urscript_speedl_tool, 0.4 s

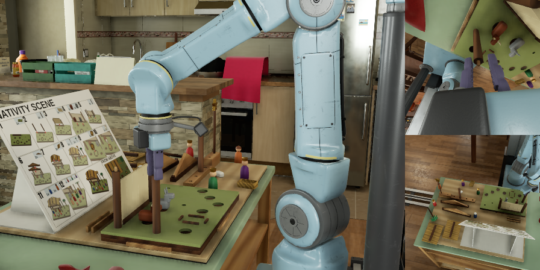R -90 280 931, 1 100 0, -46 0 89, 26. Base. Camera 446, 0 21 98, 100 0 0

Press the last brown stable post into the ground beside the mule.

speedl(in_tool([-0.085, 0.107, -0.060, -0.01, 0.01, 0.08]), a=5)
rq_move(164)
set_base([0.000, 0.000, 0.000])
